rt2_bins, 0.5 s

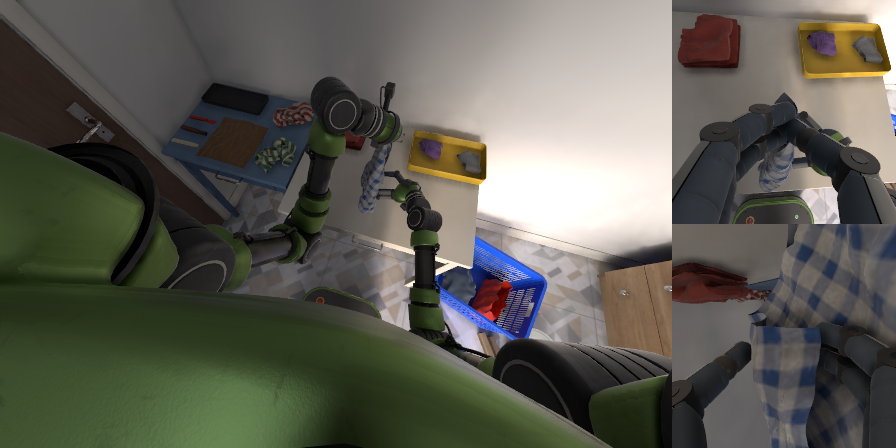R 571 19 934, 38 86 -34, -92 40 0, 48, tips 0 -33 146, 12 32 147, -12 31 147. L 551 31 1161, 63 -12 -77, -11 -99 6, 0, tips 0 4 144, 12 0 146, -12 -3 147. Base. Camera 89 18 1610, 37 12 -92, 31 -95 0

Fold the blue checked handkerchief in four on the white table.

0 127 122 129 128 128 128 212 128 138 128 128 118 128 128 118 128 128 128 128 128 128 128 254 128 128 128 128 128 128 128 128 128 128 128 128
